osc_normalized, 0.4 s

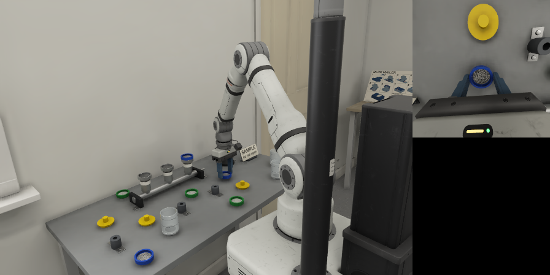R 577 -138 29, 0 0 -100, -15 99 0, 54. Base. Camera -382 613 585, 78 -54 -30, -58 -81 -6

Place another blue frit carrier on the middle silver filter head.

[0.009, 0.323, 0.347, 0.000, 0.000, 0.000, 0.21, 0.000, 0.000, 0.000]
